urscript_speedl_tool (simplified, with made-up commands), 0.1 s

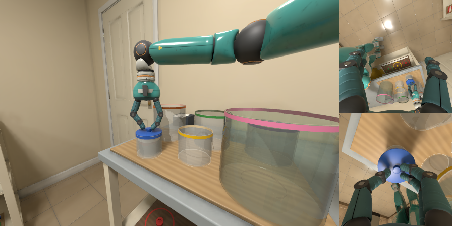R -75 111 383, 1 100 -2, 100 -1 8, 18, tips 0 -18 145, 12 18 146, -12 17 146. L -380 -186 -18, 0 100 1, -51 -1 86, 126, tips 0 75 145, 12 -74 147, -12 -74 147. Base. Head -35 10. Camera 1085, 0 18 98, 100 0 0

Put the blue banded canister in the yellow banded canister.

right: speedl(in_tool([-0.001, 0.000, -0.008, 0.00, 0.00, 0.00]), a=5)
right: rq_move(212)
right: set_thumb([0.000, 0.000, 0.000])
right: set_index([0.000, 0.009, 0.002])
right: set_middle([0.000, 0.000, 0.000])
left: speedl(in_tool([0.000, 0.000, 0.000, 0.00, 0.00, 0.00]), a=5)
left: rq_move(0)
left: set_thumb([0.000, 0.000, 0.000])
left: set_index([0.000, 0.000, 0.000])
left: set_middle([0.000, 0.000, 0.000])
set_base([0.000, 0.000, 0.00])
set_head([0.00, 0.00])
